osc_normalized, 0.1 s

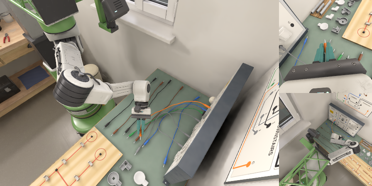R 819 -34 989, 46 -61 -64, -79 -61 1, 10. Base. Camera 994 -226 1691, -39 43 -81, 76 65 -2

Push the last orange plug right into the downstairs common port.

[0.114, -0.034, 0.002, -0.004, 0.002, 0.197, 1.00, 0.000, 0.000, 0.000]
